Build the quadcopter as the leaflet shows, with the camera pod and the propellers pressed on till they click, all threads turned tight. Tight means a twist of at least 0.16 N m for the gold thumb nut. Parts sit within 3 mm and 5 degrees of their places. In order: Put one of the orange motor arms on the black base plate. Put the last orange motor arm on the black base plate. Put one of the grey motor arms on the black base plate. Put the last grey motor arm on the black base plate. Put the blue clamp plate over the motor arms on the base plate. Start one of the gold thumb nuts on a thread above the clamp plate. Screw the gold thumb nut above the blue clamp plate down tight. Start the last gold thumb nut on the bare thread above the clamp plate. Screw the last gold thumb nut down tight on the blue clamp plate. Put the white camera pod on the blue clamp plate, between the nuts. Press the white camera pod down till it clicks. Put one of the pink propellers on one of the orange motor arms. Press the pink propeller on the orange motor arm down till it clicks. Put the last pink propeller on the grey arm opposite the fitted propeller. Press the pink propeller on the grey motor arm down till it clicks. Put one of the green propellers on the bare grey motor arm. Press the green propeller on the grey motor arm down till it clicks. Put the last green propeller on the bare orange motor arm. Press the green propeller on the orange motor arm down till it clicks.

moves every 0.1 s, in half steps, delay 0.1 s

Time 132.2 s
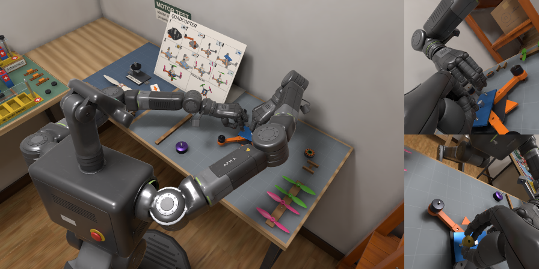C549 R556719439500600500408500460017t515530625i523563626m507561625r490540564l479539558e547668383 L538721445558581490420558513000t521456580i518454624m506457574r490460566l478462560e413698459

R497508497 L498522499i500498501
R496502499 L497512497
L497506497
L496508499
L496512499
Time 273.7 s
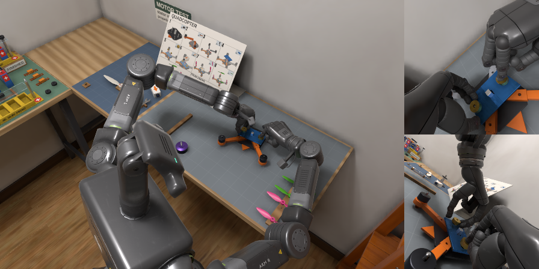C549 R558724438466579550454439565000t521544580i517550625m506543574r490540566l478539560e559708330 L540725449500600499436499423024t512473624i524433625m506434625r490460566l478461559e448660455

L502500501500370500500t501503501i500499501m500498501r500500501l500500501
L500498500502396501500i500501501m500502501r500500502e588498458
L500500500502442501500t502504501i501502501l500500502
Li500504500m500504500
Lt501490498i500503499m500503499r500500499
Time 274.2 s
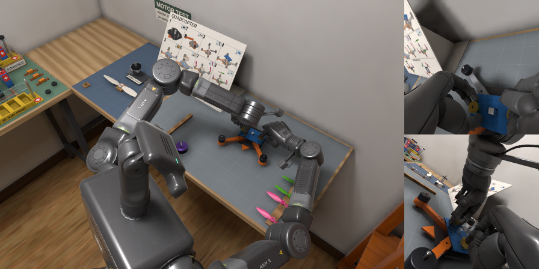C549 R558724438465579550454439565000t521544580i517551625m506543574r490540566l478539560e559708330 L541725449501600500511500401021t515473624i524437625m507438625r490460566l478461560e469659447

Lt503469489i498512495m499512494r500500497l501500498
Ri500498499 Lt506455477i497520491m498520489l501500497
L500500500500526500500t506458476i496521491m499520489r500500497
L499500504500574500500t506460478i496521491r500500497l501500497e441494531
Ri501497499 L498500506500612500500t506465481i497521491m505514493r500500497
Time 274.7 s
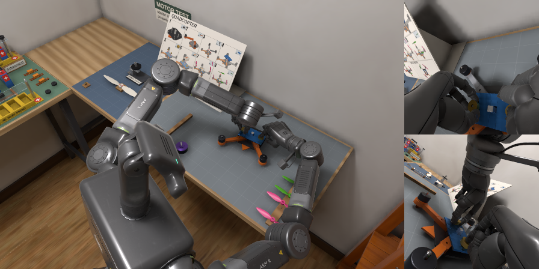C549 R558724438465579550454439565000t521544580i517552626m506543574r490540566l478539560e558708330 L541725448501600500499500400008t515464623i522439624m500443623r490460563l479461557e469659447

L499500504500628500500t503470486i499517494m505510496r500500497l500500498e390512545
L501500503500624500500t496478490i498513495m504504498r500500497l500500498
L504500499501614498500t489484494i497509497m502497501l500500498e418516523
L508500496501602498500t488490497i499507498m501495501r500500498
Ri500499499 L508500496501572498500t494496499i500504499m500498500r500499500
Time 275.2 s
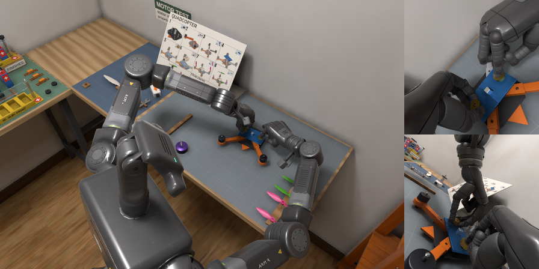C549 R558723438466579550454439565000t521544580i517550625m506543574r490540566l478539560e559708330 L540725450500600500416500446007t526464623i523436625m505448622r490460558l479461553e446661456

Lt500500499i501501500m499500500r500500501l500500501
Ri500500499 Lt500500499i501500500m500498501
L507498492498504499500t500500499i500499500m500497501
Lt499500500i500498500m500495501
Lt499503500i500495500m500491501r500500501l500500501
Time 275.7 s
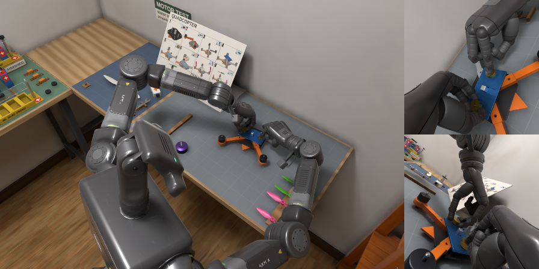C549 R558723438465579550454439565000t521544580i517550625m506543574r490540566l478539560e559708330 L540725450501600500406501466010t527468623i524435625m505450621r491460559l479461554e441663458

Lt493506501i500493500m501483503r500500502l500500502
Ri500500499 Lt489507502i500493501m501480505l501501502
Ri500501500 Lt490505501m502482504r500500502l501501503
Ri500500499 L500500500t495501500i500501500m501496501r500500502l500500502
Ri500499499 Lt497500500i500504500m501503500r500500502l500500502
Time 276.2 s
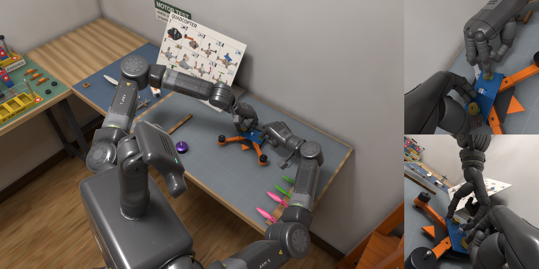C549 R558724438465579550454439565000t521544580i517552626m506543574r490540566l478539560e558708330 L541725449501600500406501467031t516474624i524428625m506428625r491460562l479462557e441663457

Lm500504500r499500504l500499502
Lt500494499m500502499r499499503
Lt501484496i499506499m499506498r500499499l500499499
Ri500498499 Lt502478493i499509497m499509496r500500497l501500497
L500500500500488500500t500506501i501500500m500499501r500500501l500500501e506490494
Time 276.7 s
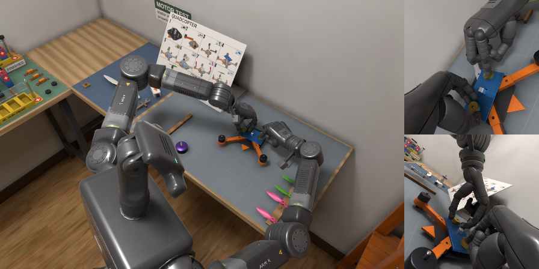C549 R558724438465579550454439565000t521544580i517551625m506543574r490540566l478539560e559708330 L541725449501600500406500467017t516467623i523435625m506435624r490460564l479460558e441663457

L502498501500460500500t499509502r500500502l500500502
L504500501499432502500t499510502i501495502m501496502r500500502l500500502
L503500499500420500500t499508502i500498501r500500501
L500500500500428500500t500497500i500504500m500504500e553480482
L500502500500458500500t501493500i499506500m500505500
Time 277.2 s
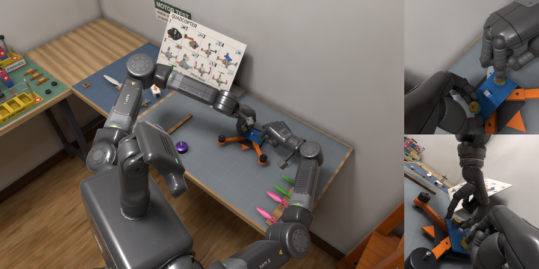C549 R558724438465579550454439565000t521544580i517551625m506543574r490540566l478539560e559708330 L541725449501600499430500429029t514476625i524432626m507432625r490460566l479461559e447660456

L500502500t501492500i500506500m500505500
Lt501493498i499503499m500502499
L499502502502500501500t503475491i498512496m499511495r500500498l500500498
Lt503474489i498513495m499513494r500500497l501500497
L499500502500512500500t503471488i498514495m499514494r500500497
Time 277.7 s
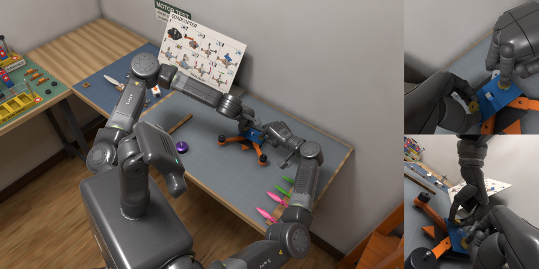C549 R558724438465579550454439565000t521544580i517551625m506543574r490540566l478539560e559708330 L541725449501600500439500421013t515467624i523439625m506438624r490460565l479461558e452658454

L499500502500542500500i498514495r500500497l501499497
L499500502500568500500t502473489r500500497
L499500502500582500500t500475490i498512496m500511496r500500497l500500498e449516514
Ri500498499 L499500502501572498500t497481493i498510497m501508497r500500497l500500498
L502500501501542498500t494487495i498506498m501504498l500500498
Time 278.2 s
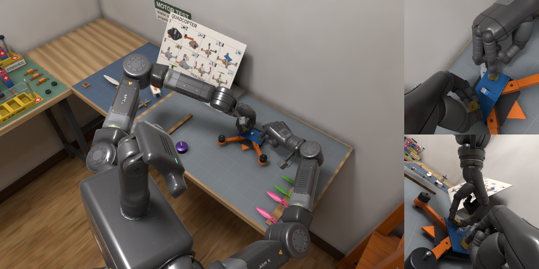C549 R558724438466579550454439565000t521544580i517551625m506543574r490540566l478539560e559708330 L540725449500600500410500456011t519466624i524440625m505441624r490460560l479460554e444661456

L503500499t493493498i499504499m501500500r500499497l500499498
Lt493495498i499503499m501499500l500499498
Lt494491497i499506498m501501500
Lt496490497m500502499r500499499
Lt499496499i500502499m500501499
Lt501500500i500499500m499500500r500500501l500500501
Ri500499499 Lt501501500i500498500m500499500r500501501
Ri500499499 Lt500502500i500498500m500498500
Ri500499499 Lt500502500i500498500m501497500
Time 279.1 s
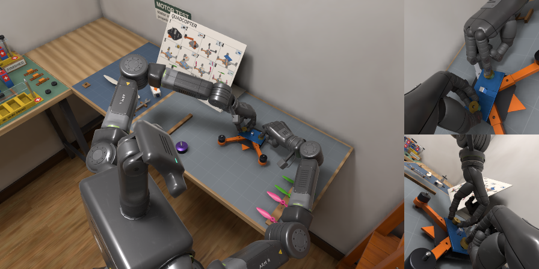C549 R558724438465579550454439565000t521544580i517550625m506543574r490540566l478539560e559708330 L541725449501600500406501467015t517469624i524437625m505439624r491459557l478459552e441662457

Ri500499499 Lt500504500i500496500m500496500
Ri500499499 Lt500504500m500496500
Ri500499499 Lt500504500m500498500
Lt500504500
hold
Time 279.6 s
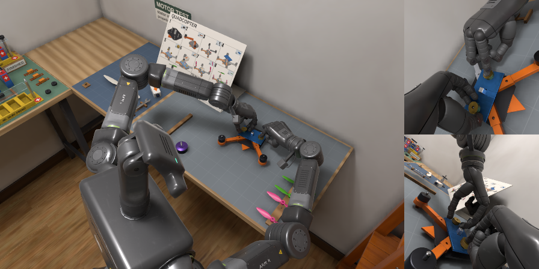C549 R558724438465579550454439565000t521544580i517551625m506543574r490540566l478539560e559708330 L541725449501600500406501467026t517474624i524433625m506434624r491459558l478459552e441662457

hold
Lt498503501m500498501r500500504l501502504
Lt499495500i500502500m500501500r500500508l501502507
Lt499488498i499506499m500505499r499500504l501501503
Lt499499500i500499500m500499500r499500504l500500503
L500500500500486500500
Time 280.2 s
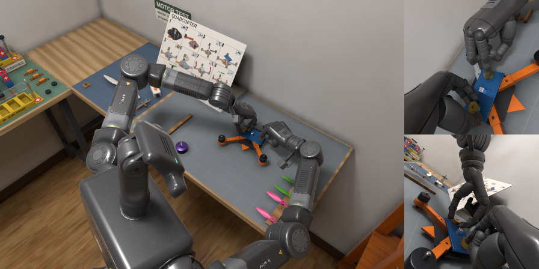C549 R558724438465579550454439565000t521544580i517551625m506543574r490540566l478539560e559708330 L541725449500600500406500467017t516469623i523436625m506436624r490460564l479461557e441662457

L500500500500450500500t499506501r500500502e525496496
L500502500499416502500
L503502499500390500500t499504500
L503502499500378500500e598480466
L502502501500370500500t500502500
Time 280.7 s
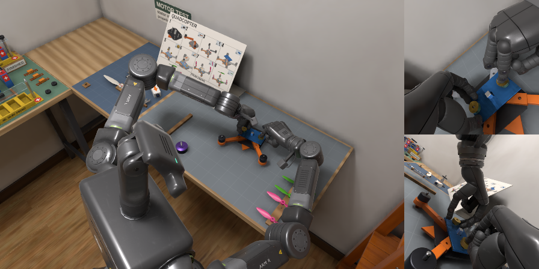C549 R558724438465579550454439565000t521544580i517551625m506543574r490540566l478539560e559708330 L541725449501600499450500413028t514475624i524433625m506432625r490460566l479461559e455659453

L500500500499372502500t501500501e607492452
L498500499501408503500
L499500497501456503500t501498500
Lt501498500
hold
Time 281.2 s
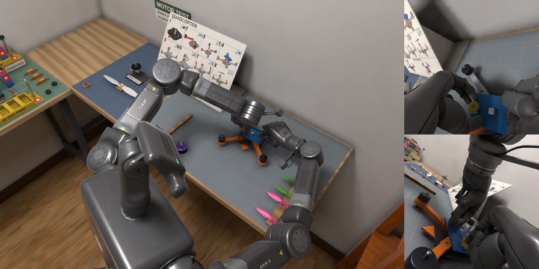C549 R558724438465579550454439565000t521544580i517551625m506543574r490540566l478539560e559709330 L541725449500600500511500401027t514475625i524433625m506432625r490460566l479461559e470658446

Ri500498499 L499502502500500500500
Lt501498500
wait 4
Ri501497499 Lt502498499
hold
hold
hold
Lt500501500
Ri500497498 L498500499
Lt499501500
hold
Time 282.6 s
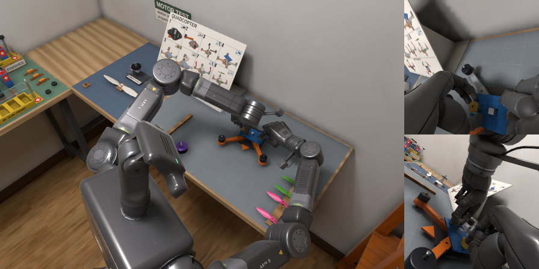C549 R558724438465579550454439565000t521544580i517551625m506543574r490540566l478539560e559708330 L541725449500600500511500401025t516473624i524433625m506432625r490460566l479461559e470658446

hold
Li500500501
hold
hold
hold
hold
hold
hold
Li500499499
Ri500497498
hold
hold
Lt499501501
hold
hold
Li500501500
Lt499502500
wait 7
Lt499502500
hold
hold
hold
hold
Lt499501501
hold
L500500500500504500500
L499502502500540500500
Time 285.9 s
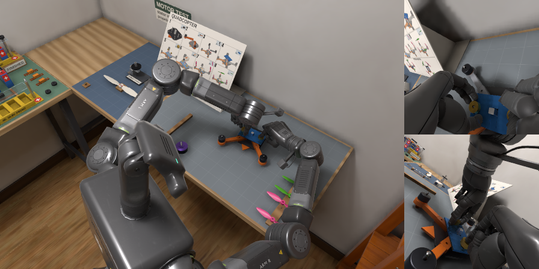C549 R558724438465579550454439565000t521544580i517551625m506543574r490540566l478539560e559708330 L541725449500600500511500401026t515474625i524433625m506432625r490460566l479461559e470658446

L499502502500588500500e427498535
L497502501500618500500t499502500
L496502501501628498500e389512543
L497502501501622498500
L497502501503608499500e421516522
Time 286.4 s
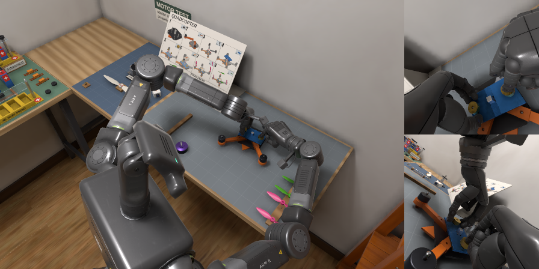C549 R558724438465579550454439565000t521544580i517551625m506543574r490540566l478539560e559708330 L541725449500600499444499417026t515474625i524433625m506432625r490460566l479461559e453659454

L499502502501592498500
L499500504501558498500t498501500
hold
L499500502501506498500
hold
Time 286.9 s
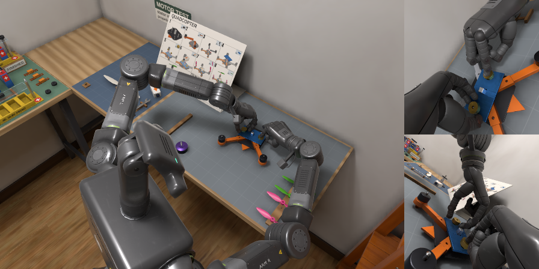C549 R558724438465579550454439565000t521544580i517550625m506543574r490540566l478539560e559708330 L541725449500600500406500467026t514474625i524433625m506432625r490460566l479461559e442663457

Lt501499500
hold
hold
L500500500500480500500e510488495
L500500500499448502500
Ri500497499 L503500499499426502500
